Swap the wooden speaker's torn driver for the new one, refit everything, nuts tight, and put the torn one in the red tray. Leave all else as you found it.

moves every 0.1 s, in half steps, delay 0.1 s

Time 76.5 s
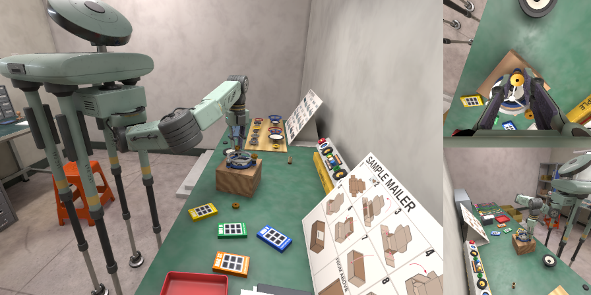C524 R512594471500600500590500543024e470552394

R501498502500392500500e501496502
R501498502500394500500e496490501
R501500502500394500500e500500500
R501500502500392500500e500500500
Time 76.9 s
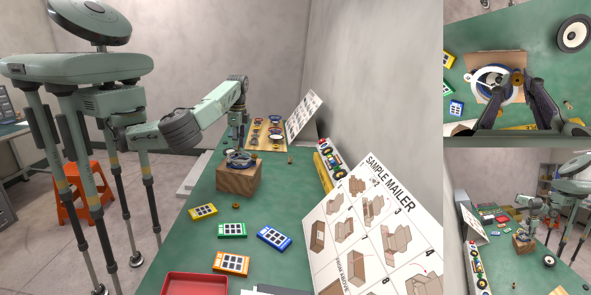C524 R513594471500600500532500595024e470552394

R501500502500390500500e502504499
R501498502500392500500
R501498502500392500500e504510499
R501500502501400502500e498496499
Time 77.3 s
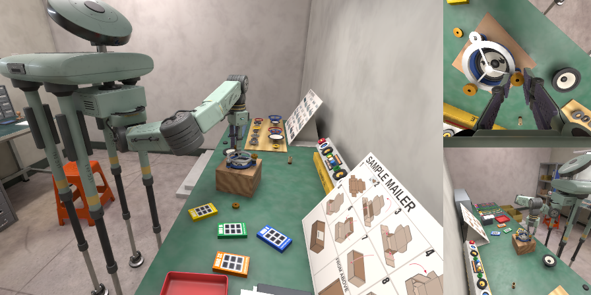C524 R513594472500600500454500589024e471554394

R501500502500434500500
hold
hold
hold
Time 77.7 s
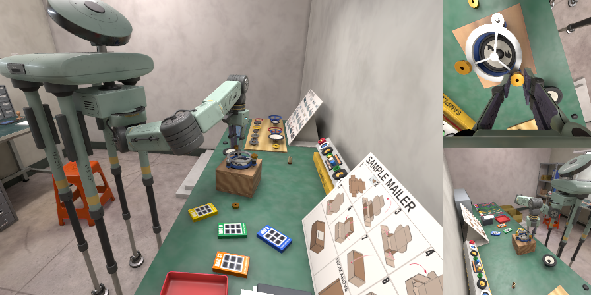C524 R513594472500600500424500564024e471554394

R501492502
R500482500500508500500
R502474491500528500500
R505470480500550500500
R511474453500572500500
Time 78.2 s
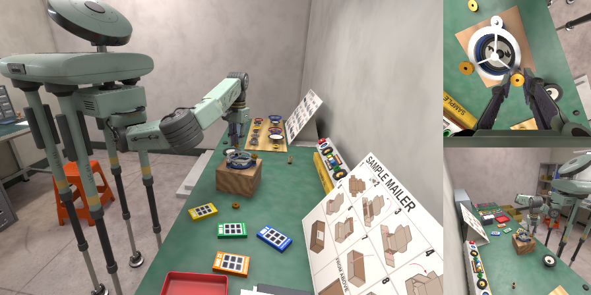C524 R513591471500600500429500571024e470551395

R516482427500584500500
R521494408502590499500
R524504402500592500500e440480465
R523508400498588501500e444480470
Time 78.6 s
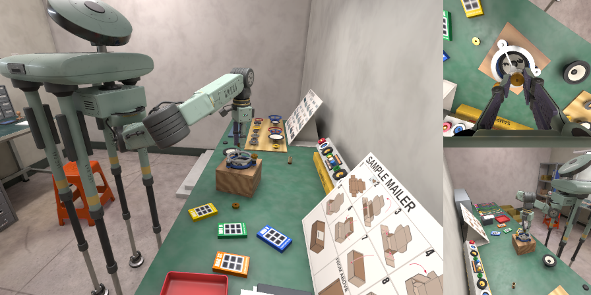C524 R516587457500600500481500598024e461547389

R522506404500580500500e452486476
R519508420500578500500
R516516433498582501500
R514536446498582499500
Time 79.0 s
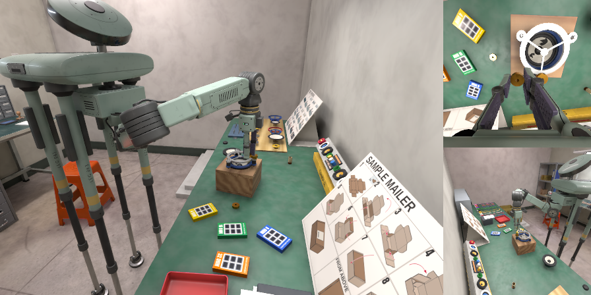C524 R521589437499600501543500591024e450543383

R512562449499580498500
R512580449500586500500e489544476
R511586451500590500500e493550477
R510588455499588498500
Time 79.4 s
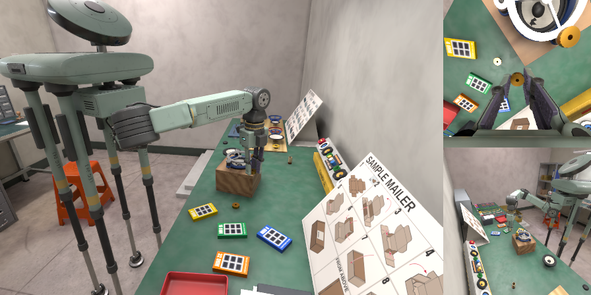C524 R524601425500600500588500548024e446547380

R508586462499586498500
R505578476500580500500
R502568487500572500500
R501550498499550498500
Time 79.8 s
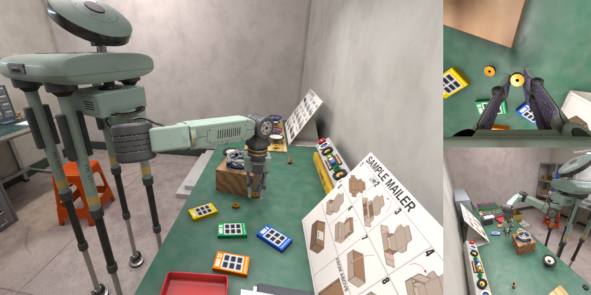C524 R526620417500600500599500486024e445553377

R500536500499528498500
R500524500500512500500
R500518500
hold
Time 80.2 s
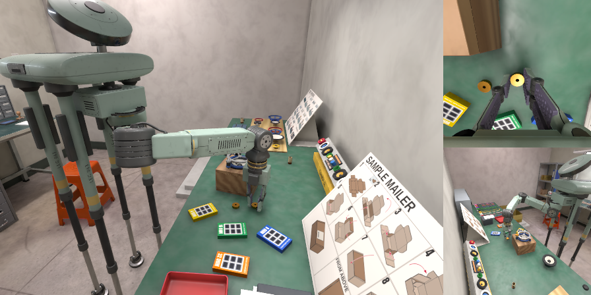C524 R526628417500600500592500461024e445556376

hold
R500502500
hold
R500502500500500500512
hold
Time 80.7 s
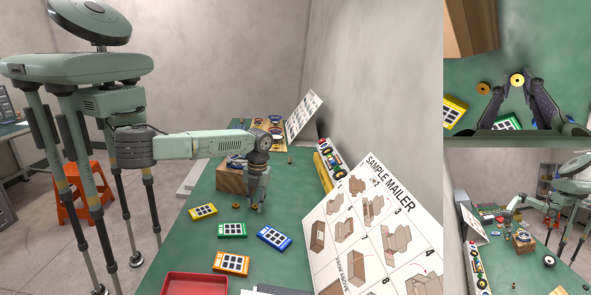C524 R526629417500600500592500461024e446556376

hold
hold
R500496500
R500484500500504500500
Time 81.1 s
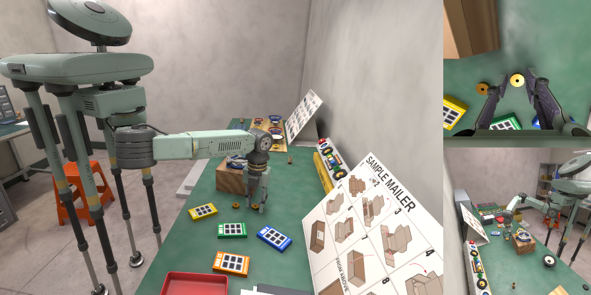C524 R526630417500600500592500461036e446556376

R500468500500514500500
R500450500500544500500
R501442504500574500500
R500442508500592500500e500476508
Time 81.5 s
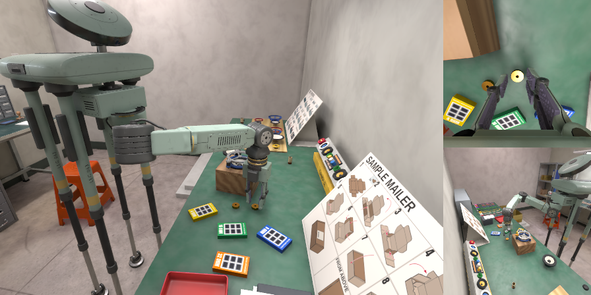C524 R526623417500600500585500448036e445552377

R501446516500598500500e504490505
R502444522500600500500e510496505
R502436529500598500500e515494508
R503434532500600500500e516486512
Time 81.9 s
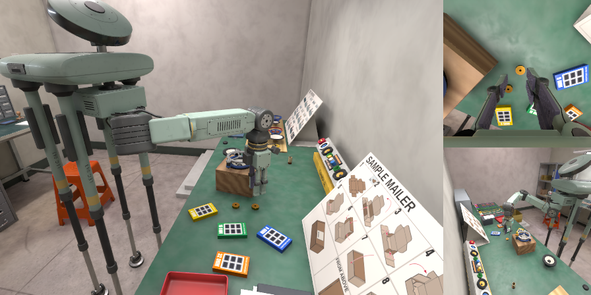C524 R526611420500600500531500405036e445548379

R503440532501600502500e517484516
R503444532501602502500e516478518
R504448534500602500500e517484516
R503456541500602500500e520484517
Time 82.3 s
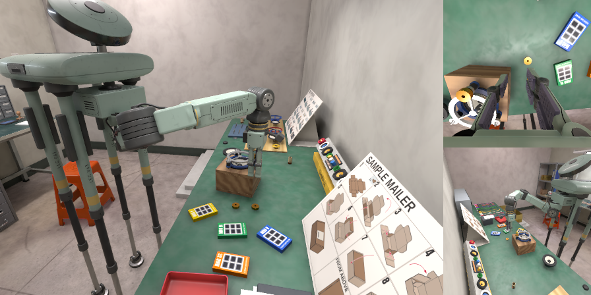C524 R526597427500600500458500409036e449545382

R503470547500600500500e524490518
R504482557500600500500e529490523
R507490567500600500500e534494525
R506496571500594500500e539496528
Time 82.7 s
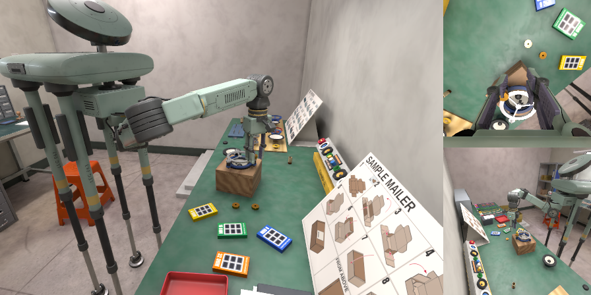C524 R527590437500600500407500462036e454542386

R505500569500588500500e532486530
R504502549500574500500
R502502522502556499500
R502500506502532499500
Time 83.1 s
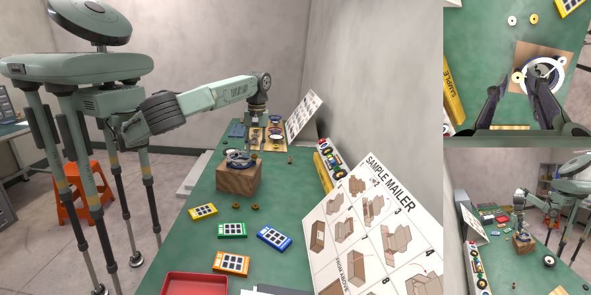C524 R528590451500600499403500525036e460539393

hold
R500500500500502500500
hold
hold
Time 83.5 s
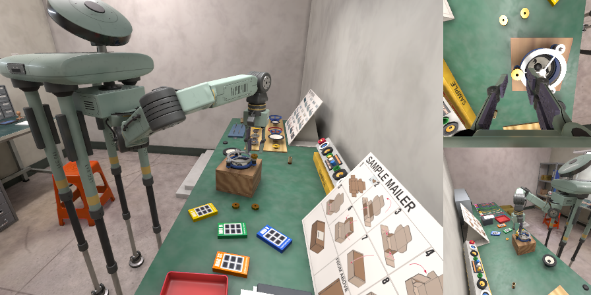C524 R528590452500600500408500538036e460537393

R500508500500514500500e505514494
R498514501500526500500e509528489
R498520499500522500500e508524491
R500522500500512500500
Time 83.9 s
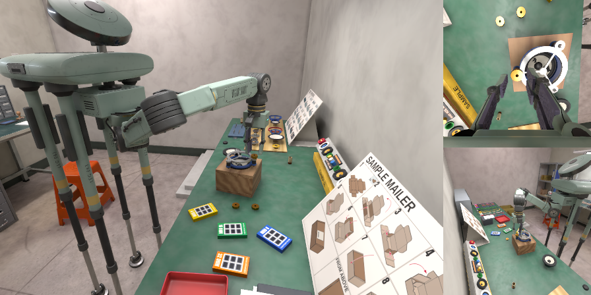C524 R528591452500600500412500548036e461540392

R500520500
R500514500
R499508498
hold
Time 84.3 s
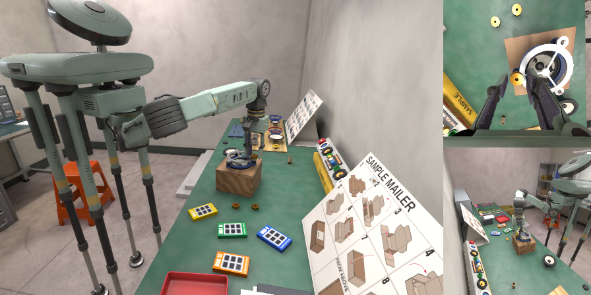C524 R528595452500600500415500552036e461542391

hold
R500500500500500500464
hold
hold
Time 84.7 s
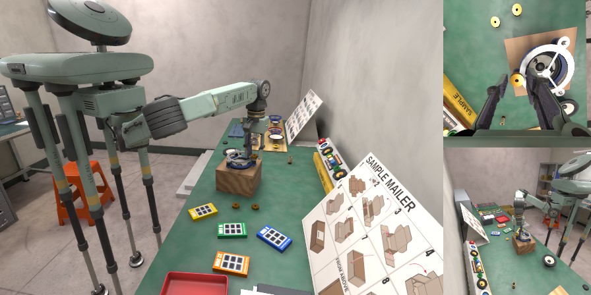C524 R528596451500600500415500552035e461542391

hold
hold
hold
hold
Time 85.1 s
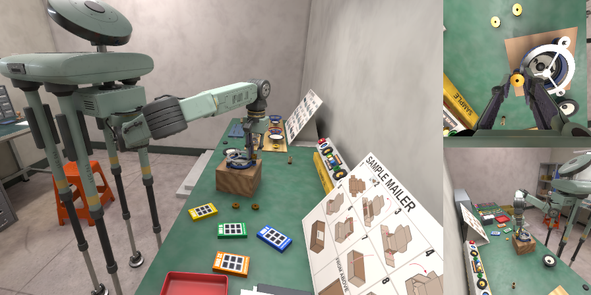C524 R528596451500600500415500552024e461542391

hold
hold
hold
R499500502500486500500
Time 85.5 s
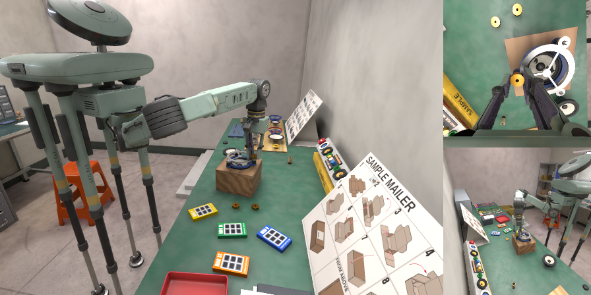C524 R528596451500600500415500552024e461542391

R499500502500468500500
R499500502500434500500
R498500501500404500500
R498500501500390500500e515540494
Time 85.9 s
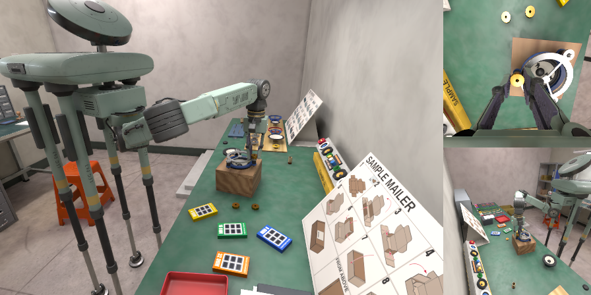C524 R528596451500600500402500522024e462544391

R498500501500386500500
R498500501500390500500
R500500500500388500500
R500500500501390502500e504506501
